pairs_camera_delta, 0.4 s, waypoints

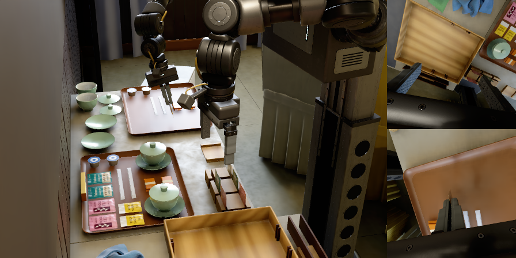R -90 -103 1945, 24 90 35, -96 28 -7, 3. L 52 36 1171, 0 87 49, -39 -45 80, 110. Base. Camera 949, 0 -87 -49

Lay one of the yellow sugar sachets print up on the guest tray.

R: position x=-2 y=+17 z=+16 rotation rx=+0.1 ry=+0.0 rz=+0.0 grip=+25 | L: position x=+0 y=+1 z=+0
